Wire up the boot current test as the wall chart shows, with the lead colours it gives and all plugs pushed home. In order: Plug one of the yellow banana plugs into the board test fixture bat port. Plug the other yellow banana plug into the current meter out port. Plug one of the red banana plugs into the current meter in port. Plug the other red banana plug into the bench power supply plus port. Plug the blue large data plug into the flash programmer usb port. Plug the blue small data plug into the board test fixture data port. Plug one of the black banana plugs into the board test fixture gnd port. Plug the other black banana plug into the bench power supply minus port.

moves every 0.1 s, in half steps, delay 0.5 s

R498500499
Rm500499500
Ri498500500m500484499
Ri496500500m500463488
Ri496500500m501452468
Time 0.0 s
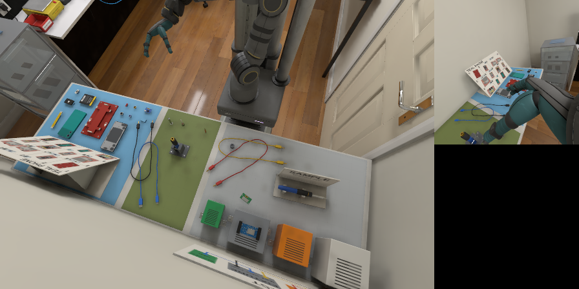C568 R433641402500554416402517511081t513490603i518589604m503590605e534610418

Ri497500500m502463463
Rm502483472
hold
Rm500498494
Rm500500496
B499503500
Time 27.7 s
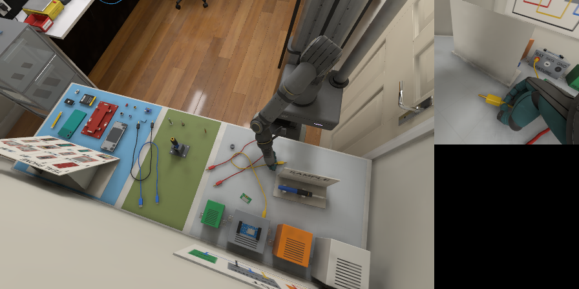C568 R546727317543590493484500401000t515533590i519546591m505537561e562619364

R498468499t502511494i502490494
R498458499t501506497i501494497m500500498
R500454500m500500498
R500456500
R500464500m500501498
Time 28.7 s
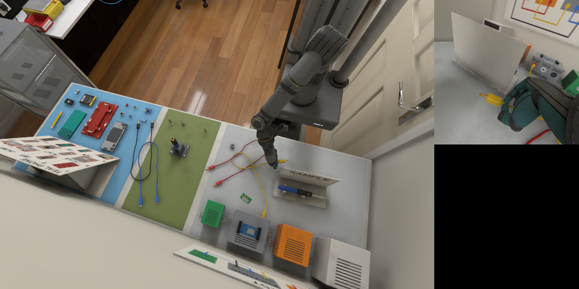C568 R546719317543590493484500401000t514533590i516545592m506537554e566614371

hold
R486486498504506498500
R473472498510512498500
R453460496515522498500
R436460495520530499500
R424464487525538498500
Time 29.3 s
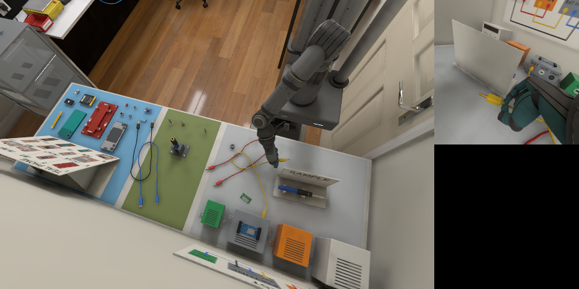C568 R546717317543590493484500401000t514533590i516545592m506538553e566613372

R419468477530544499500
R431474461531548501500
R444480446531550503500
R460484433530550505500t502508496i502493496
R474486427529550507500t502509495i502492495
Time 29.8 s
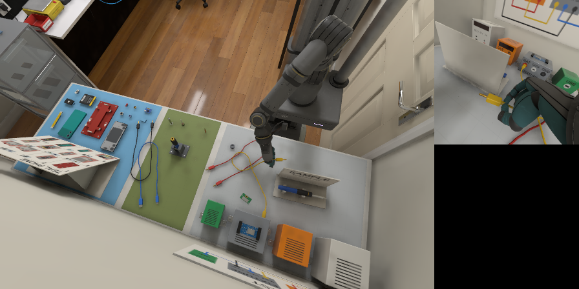C568 R538711317544590495472509404000t514533590i516545592m506538553e568611374

R485490423527552508500t502508496i501493496e544528437
R492492424523552510500t501507496i499494496e552536431
R499492425521552510500t501508496i498493496
R505492427518550513500t502510495i501491494
R512494428515550513500t502511494i501489493
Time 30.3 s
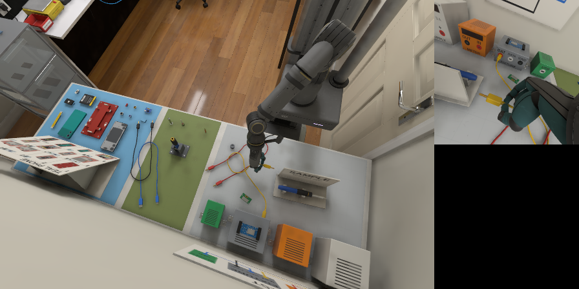C568 R526706308542591501443527422000t514533590i517545592m506538553e571614368

R521496431512550513500t503513493i502488492
R531498434507550514500t503514492i503487491
R540498439504552514500t503515491i503486491
R547500446500552516500
R555500452495552514500
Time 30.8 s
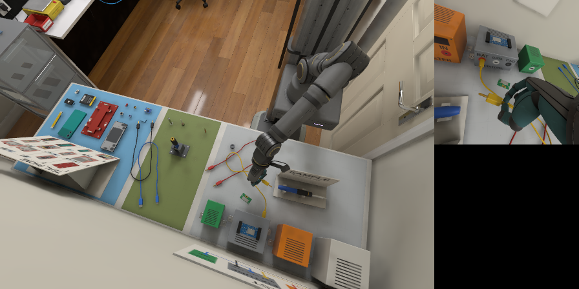C568 R525705293537593502419533452000t513533590i515545592m506538553e582622354

R561502458493550515500
R567504463489550512500
R570506465487550512500
R574510466482552511500
R577514469481552510500t503513492i503487491
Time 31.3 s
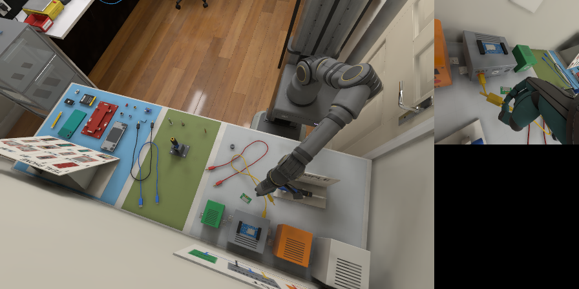C568 R532705280527596494405526485000t513534590i516545591m506538553e594633346

R580520472479550509500t503509495i502491494
R582526476479548506500t502506497i501493496
R582534479478544504500e551554505
R573540484482536503500
R557546486486528501500
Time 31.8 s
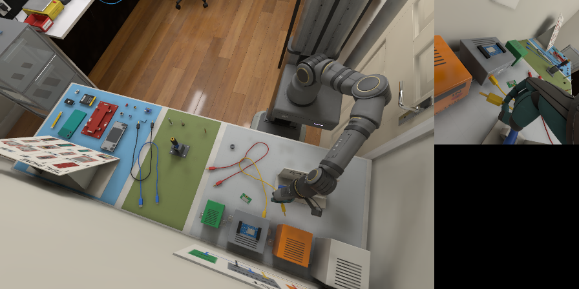C568 R545706272514597479403518518000t513534590i516545592m506538553e607642345

R532544478492518501500
R513538469
R500526473
R498514485498500499500
hold
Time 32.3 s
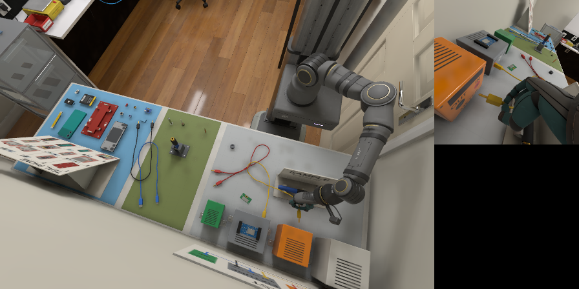C568 R561712267501593463412519544000t513533590i516546592m506538553e617652346

hold
hold
hold
hold
R498498499
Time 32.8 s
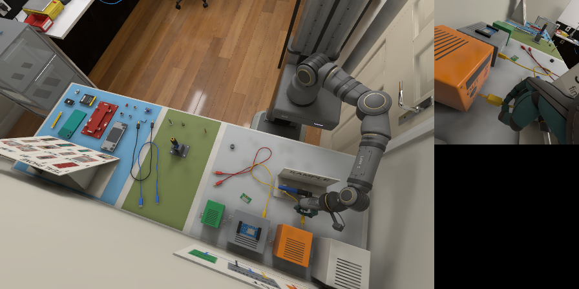C568 R564718263499592460415520549000t513533590i516546592m506538553e615657343

R496496499
hold
R497498500
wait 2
R498500499504504498500
R497500497510506498500
R495500493514510496500
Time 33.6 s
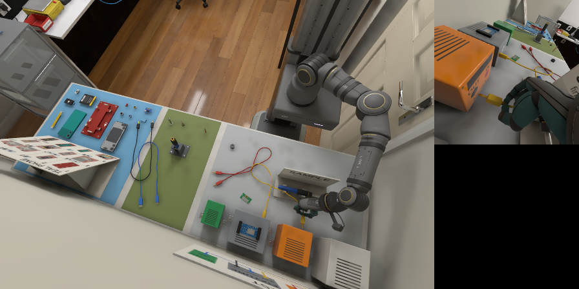C568 R564718262499592460415521549000t513533590i516546592m506538553e614657343

R494500492515508495500
R494498489
R492500488505504497500
R493500486
R492500485
R495498488
R495498493
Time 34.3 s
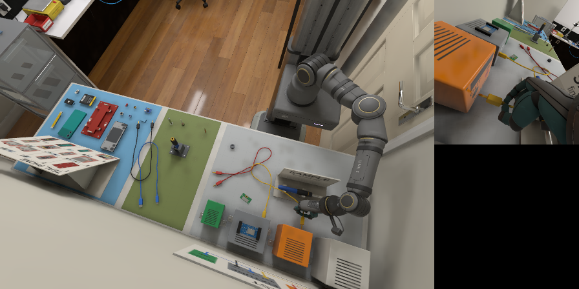C568 R564718261499594466418519554000t513533590i516546592m506538553e608659339

Rt503509496i502492495
Rt503510495i502490494
Rt503511494i502489493
Rt503512493i501488492
R497500495t504516489i503484488
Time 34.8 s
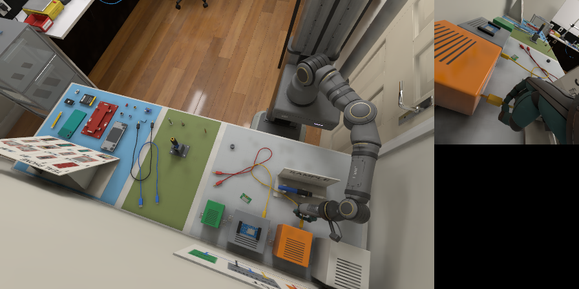C568 R563718259500595468419518555000t513533590i516546592m506538553e604661337

R495500490t505517489
R493500486
R493500483
R493500483
R493498481
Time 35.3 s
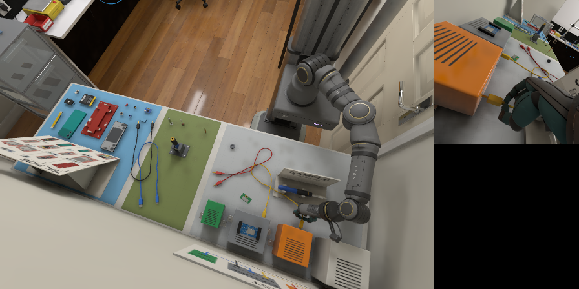C568 R563718259500595468419519555000t513534590i516546592m506538553e604661337

R492500482
R492500485
hold
hold
hold
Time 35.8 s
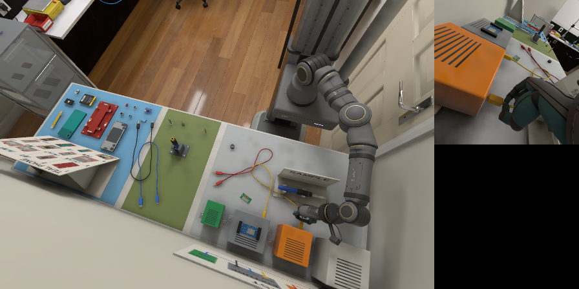C568 R562718257500595468419518556000t513534590i516546591m506538553e600663336

R497500495
R498498499
R499498502
hold
hold
hold
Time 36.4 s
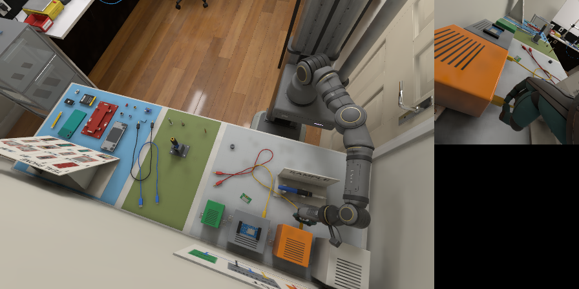C568 R562718256500595468419519556000t512534590i516546592m506538553e598664335

hold
Rt504514491i503485490m500500501
Rt503506496i501494495m500499504
Rt502495500i499504499m500498507
Rt502491501i499507500m500499505
R497498497t503491501i499508500m500500503
Rt501493501m500500502
Ri500502501m500500504
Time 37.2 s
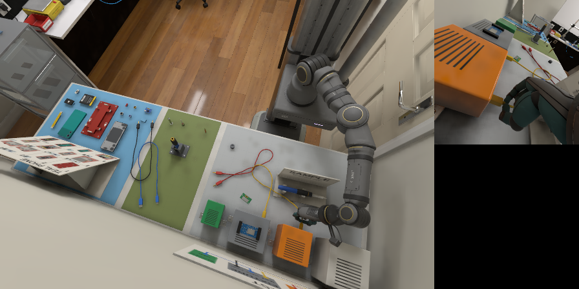C568 R562718256500595468419519555000t512534590i516546592m506537554e599663335

Rt500499500
Rt500501500i500499500
R500498503
R500488506
R499472510
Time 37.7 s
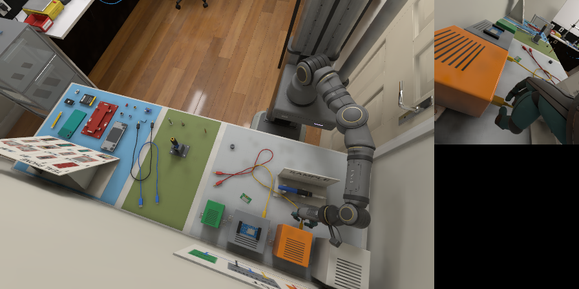C568 R562718256500595468419519555008t515525590i515554591m506536560e599663335

R501448517
R502422528
R507404538
R510394549
R512402550e545440539
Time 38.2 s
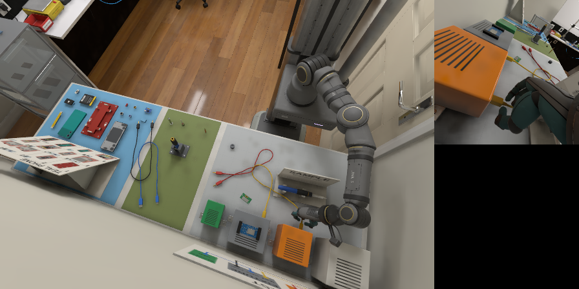C568 R562717256500595468419519555007t515525590i515554591m506536562e600662336

R512418545
R508442533
hold
hold
hold
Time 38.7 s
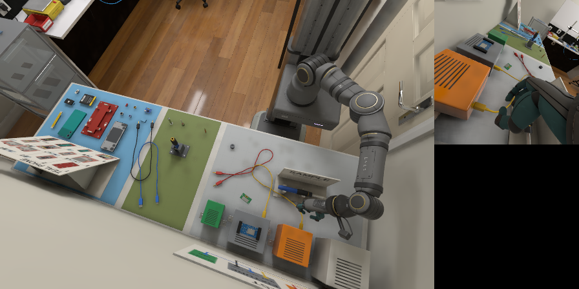C568 R563699263500594467419519555007t515525590i515554591m506536562e608650342

hold
hold
R487502502500504500500
R461506511502516501500e479500490
R424512524504532501500e456496480
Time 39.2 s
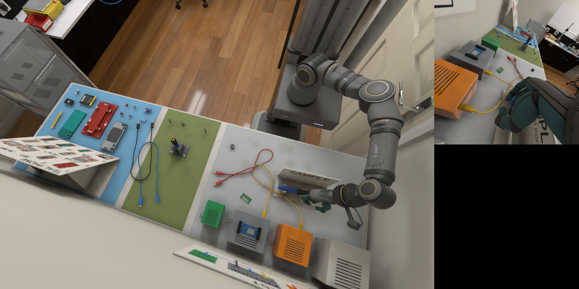C568 R565692268500595468419519555007t515525590i515554591m506536562e611645345

R381518542506552502500e430494474
R344520560506568505500e406492468
R320518579505582510500e386490472
R307510597504588514500e374490478
R306500610503592518500e365488491
R315492618503590521500e364490504
R334484618502582523500e375488513
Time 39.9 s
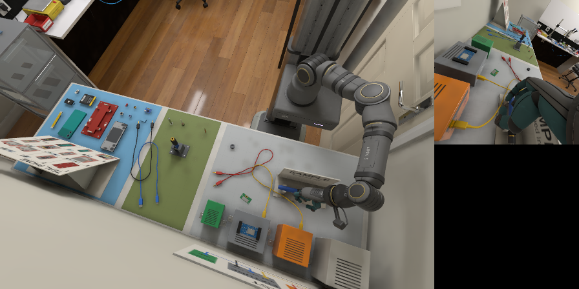C568 R552694272493595470430517570007t515525590i515554591m506536562e602645341

R362480610500572521500e395490520
R394478591499556520500e419490520
R427482566498540514500e445494518
R460488537e470494511
R483494517500510503500
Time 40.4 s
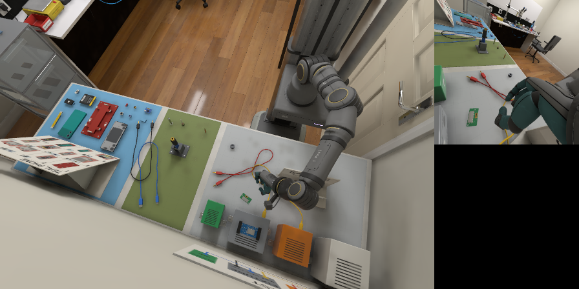C568 R513695292469594485483510598007t515525590i515554591m506536562e575643339

hold
R499500502
hold
hold
R500526500
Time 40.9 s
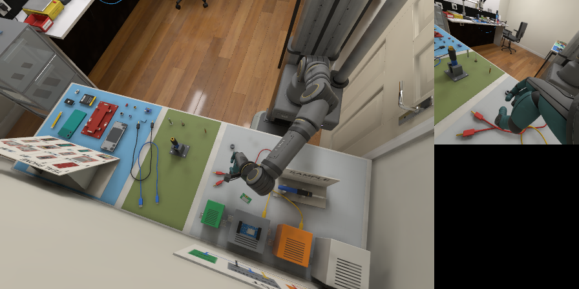C568 R495692307456590496514511598007t515525590i515554591m506536562e564641342

R497556500
R497596500
R494620500
R492620501
R487604499
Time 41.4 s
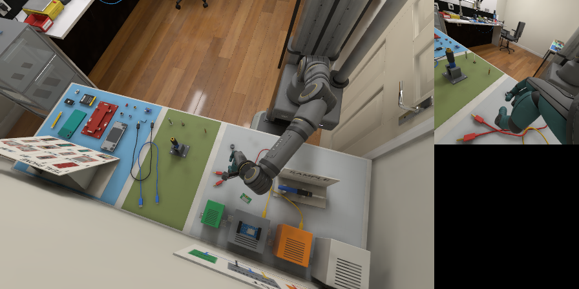C568 R495692308456590497515510598007t515525590i515554591m506536562e564641342

R489566501
R493534499
hold
R500502500
hold
